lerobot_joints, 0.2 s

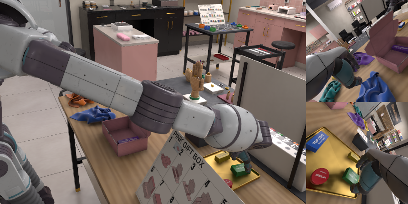R joints 77 44 -96 49 139 -47 -111, 816 -418 57, 33 -4 -94, 14 99 1, 67, tips 21 15 153, 30 102 155, 5 102 155. L joints -9 77 -17 141 16 -45 56, 428 278 182, 19 -6 -98, -93 29 -20, 31, tips 21 -32 153, 30 -83 154, 6 -83 154. Torso joints 565. Base. Camera 36 -1096 794, 42 80 -44, 89 -45 3
{"right_j1.pos": 76.7, "right_j2.pos": 44.5, "right_j3.pos": -96.5, "right_j4.pos": 48.7, "right_j5.pos": 139.1, "right_j6.pos": -47.4, "right_j7.pos": -111.1, "right_grip.pos": 56, "right_thumb_x.pos": 21.1, "right_thumb_y.pos": 14.8, "right_thumb_z.pos": 153.1, "right_index_x.pos": 29.6, "right_index_y.pos": 101.8, "right_index_z.pos": 154.7, "right_middle_x.pos": 5.4, "right_middle_y.pos": 102.0, "right_middle_z.pos": 154.7, "left_j1.pos": -8.8, "left_j2.pos": 77.2, "left_j3.pos": -16.9, "left_j4.pos": 140.6, "left_j5.pos": 16.4, "left_j6.pos": -44.7, "left_j7.pos": 56.1, "left_grip.pos": 26, "left_thumb_x.pos": 21.0, "left_thumb_y.pos": -32.2, "left_thumb_z.pos": 153.5, "left_index_x.pos": 30.2, "left_index_y.pos": -83.1, "left_index_z.pos": 154.2, "left_middle_x.pos": 5.8, "left_middle_y.pos": -83.1, "left_middle_z.pos": 154.5, "t1.pos": 565.0, "forward.pos": 0.0, "left.pos": 0.0, "turn_left.pos": 0.0}

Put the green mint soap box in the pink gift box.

{"right_j1.pos": 75.0, "right_j2.pos": 43.6, "right_j3.pos": -95.1, "right_j4.pos": 47.0, "right_j5.pos": 139.1, "right_j6.pos": -47.2, "right_j7.pos": -112.7, "right_grip.pos": 56, "right_thumb_x.pos": 21.1, "right_thumb_y.pos": 14.7, "right_thumb_z.pos": 153.1, "right_index_x.pos": 29.5, "right_index_y.pos": 101.4, "right_index_z.pos": 154.7, "right_middle_x.pos": 5.4, "right_middle_y.pos": 101.4, "right_middle_z.pos": 154.7, "left_j1.pos": -9.2, "left_j2.pos": 77.4, "left_j3.pos": -16.6, "left_j4.pos": 140.8, "left_j5.pos": 16.1, "left_j6.pos": -44.6, "left_j7.pos": 56.5, "left_grip.pos": 26, "left_thumb_x.pos": 21.0, "left_thumb_y.pos": -32.0, "left_thumb_z.pos": 152.8, "left_index_x.pos": 30.2, "left_index_y.pos": -83.3, "left_index_z.pos": 154.3, "left_middle_x.pos": 5.8, "left_middle_y.pos": -82.5, "left_middle_z.pos": 154.2, "t1.pos": 565.4, "forward.pos": 0.2, "left.pos": 0.0, "turn_left.pos": 0.0}
